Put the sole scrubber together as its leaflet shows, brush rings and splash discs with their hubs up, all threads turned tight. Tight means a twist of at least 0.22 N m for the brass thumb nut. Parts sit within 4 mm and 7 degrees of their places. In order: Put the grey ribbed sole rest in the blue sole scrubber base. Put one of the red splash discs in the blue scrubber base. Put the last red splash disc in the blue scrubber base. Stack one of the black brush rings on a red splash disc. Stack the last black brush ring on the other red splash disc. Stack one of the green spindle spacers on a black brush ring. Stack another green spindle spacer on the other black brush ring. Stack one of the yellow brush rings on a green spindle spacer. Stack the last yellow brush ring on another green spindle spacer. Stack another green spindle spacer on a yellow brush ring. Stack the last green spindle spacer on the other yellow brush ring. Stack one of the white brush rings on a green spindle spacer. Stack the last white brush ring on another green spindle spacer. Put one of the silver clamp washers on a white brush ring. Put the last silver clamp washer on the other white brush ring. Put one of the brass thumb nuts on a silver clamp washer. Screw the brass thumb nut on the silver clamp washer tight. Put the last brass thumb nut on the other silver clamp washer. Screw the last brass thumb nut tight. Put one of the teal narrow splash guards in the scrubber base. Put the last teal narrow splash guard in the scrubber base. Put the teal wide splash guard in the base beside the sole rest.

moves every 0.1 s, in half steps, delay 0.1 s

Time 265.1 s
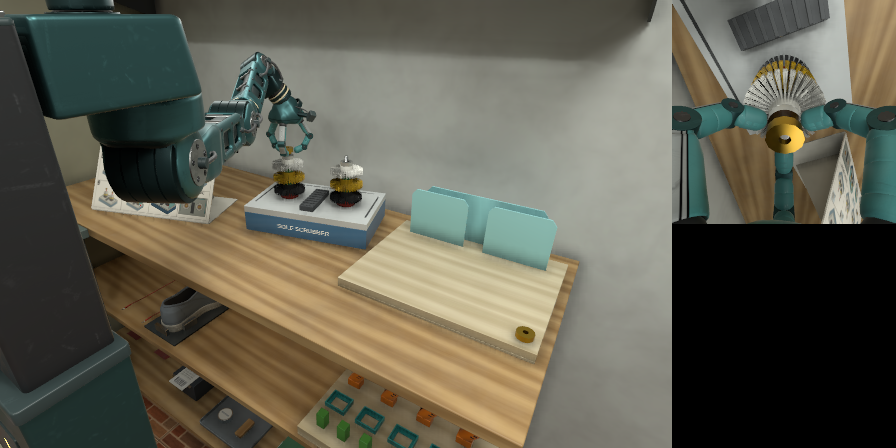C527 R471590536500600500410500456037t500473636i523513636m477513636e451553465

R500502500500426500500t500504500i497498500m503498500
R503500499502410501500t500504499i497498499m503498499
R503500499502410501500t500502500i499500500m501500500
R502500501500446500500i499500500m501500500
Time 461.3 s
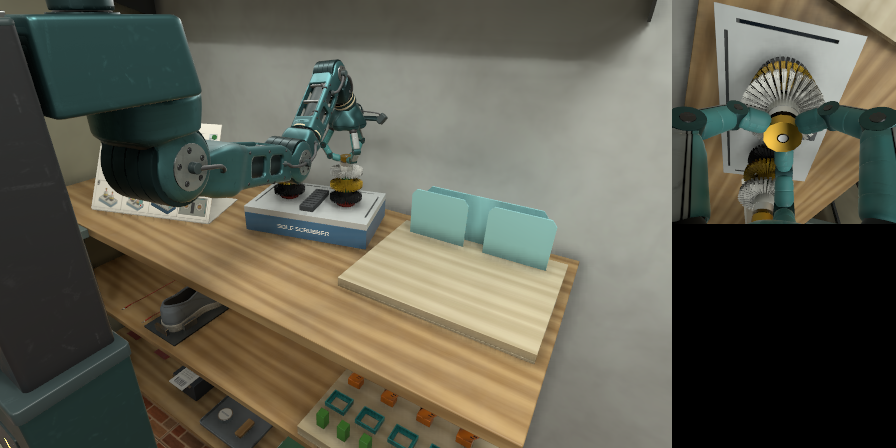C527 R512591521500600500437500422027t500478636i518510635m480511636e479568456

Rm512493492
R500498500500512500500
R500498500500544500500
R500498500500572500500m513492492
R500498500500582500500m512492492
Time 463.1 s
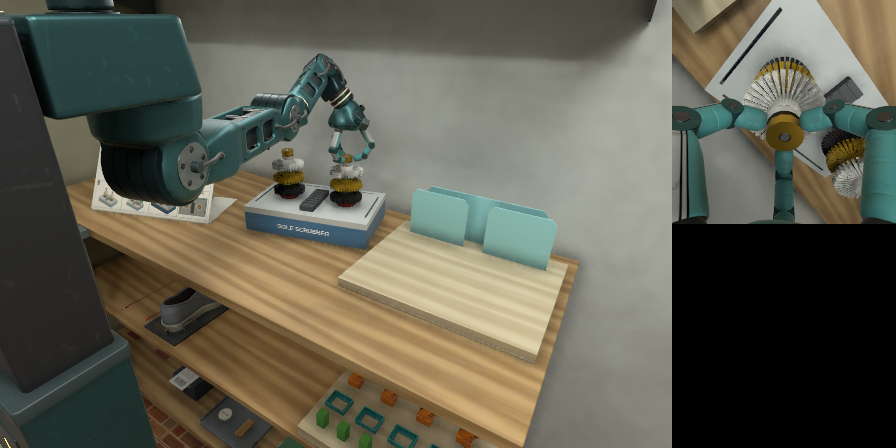C527 R512590521500600500400500507036t500474636i522513635m476514636e474547461

R498500499500484500500i502501501
R500500500500458500500m500500501
R500502500500438500500
R501500498500426500500
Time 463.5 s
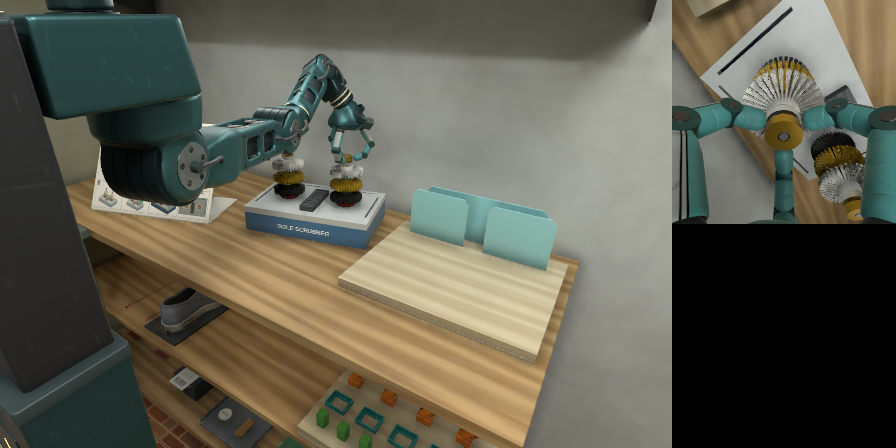C527 R512590521500600500402500480037t500473636i523513636m476514637e475558460

R501500498500420500500t500503500i498499500m502499500
R501500498500416500500t500501500m502499499
R500500500500422500500t500505498i493496497m508496496
R502500501500452500500t500500501i497498500m504498500
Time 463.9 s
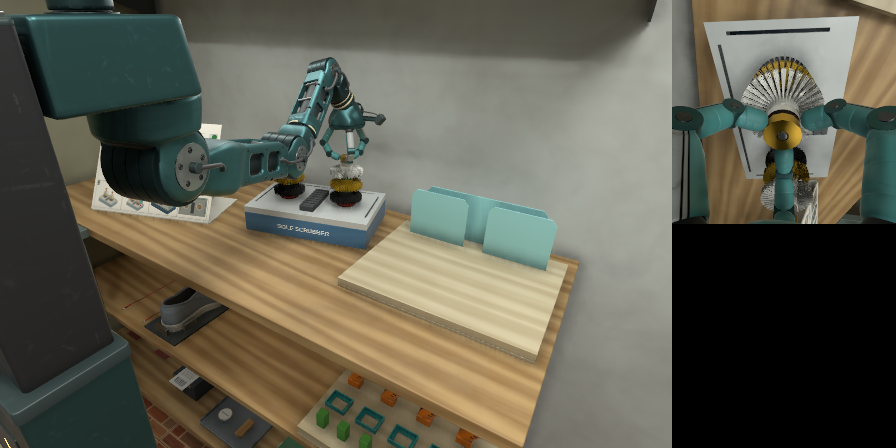C527 R512590521501600500432500427033t500475636i521512636m478512636e478567456

Rt500504498i495497497m506497497
Rt500507496i491495494m510494494
Rt500511493i486492490m514492490
Rt500511494i485492490m514492490
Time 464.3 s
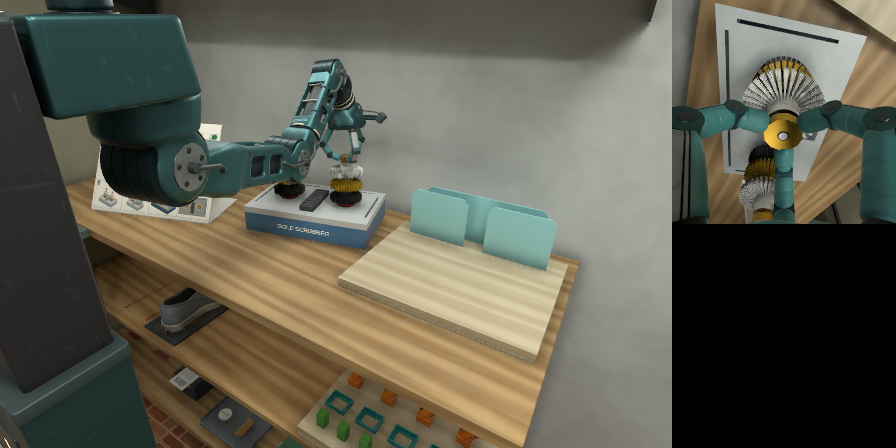C527 R512590521501600500437500422028t500477635i519511635m481511635e479568456

R501500498500506500500
R501498498500536500500
R501498498499566502500
R501498498500582500500t500510494
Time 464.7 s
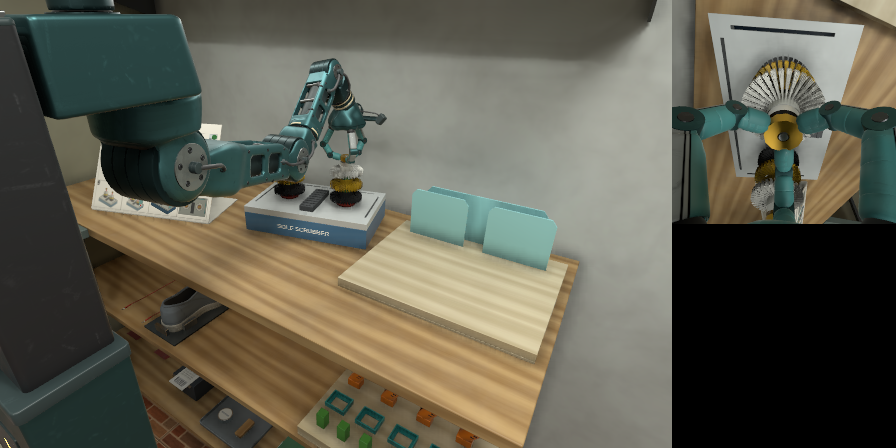C527 R512590521500600499419499441027t500477635i518511634m481511634e477566457

R501498498501584498500
R500498500501576498500
R501498503500568500500
R502498501500554500500t500506497i493496496m510494495
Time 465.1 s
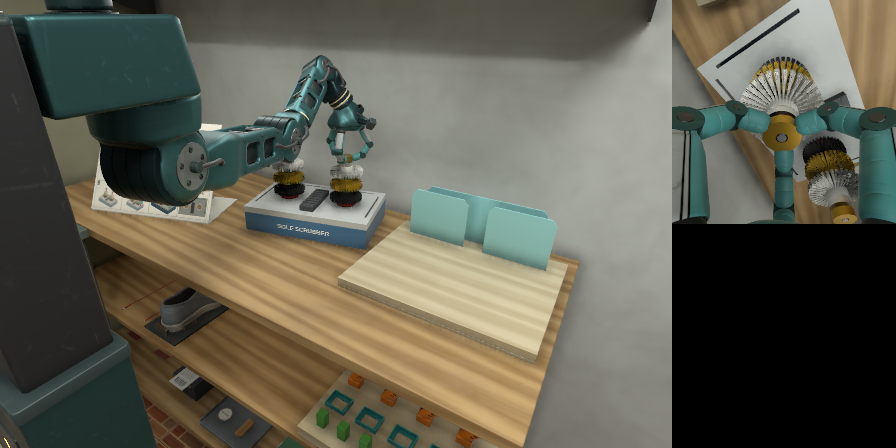C527 R512591521500600500400500494027t500477635i517510634m480511634e474554461

R504498501500530500500t500501499i498499499m502499499
R504498501t500499500i501500500m501500500
Rt500498500m499500500
Rt500497500i500500499m499500499
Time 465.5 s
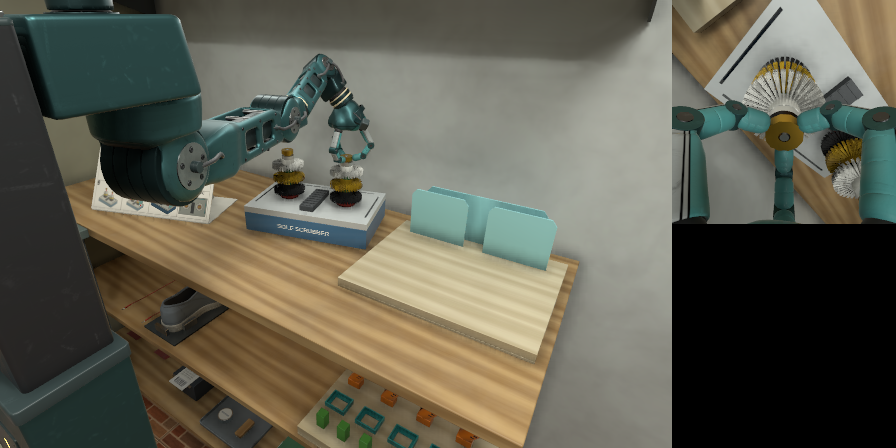C527 R512590521500600500400500507031t500477635i520511635m479512636e474548461

Ri500500499
Rt500498500m500500499
Ri500500499m500500499
R500500500500490500500
R500500500500464500500
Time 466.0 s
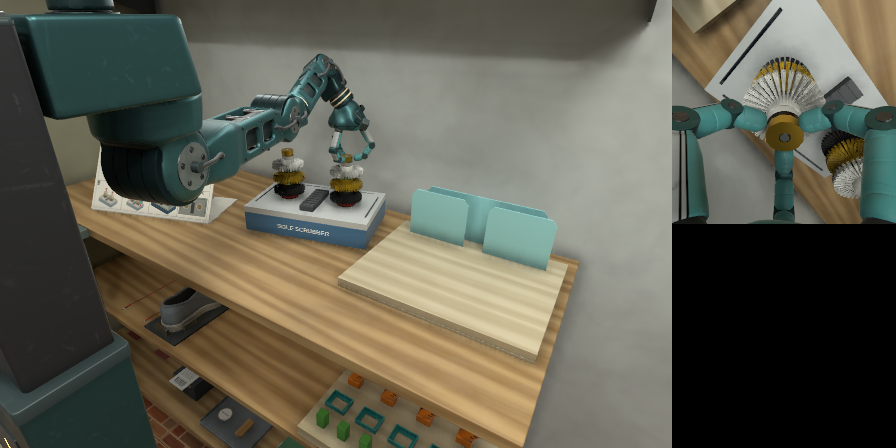C527 R512590521500600500400500504034t500474635i521512635m478513635e474549461

R498502499500440500500t500500502i502501502m498501502
R500500500500426500500t500504502i502501502m502499502
R501500498500418500500t500504501
R501500498500434500500m504498501
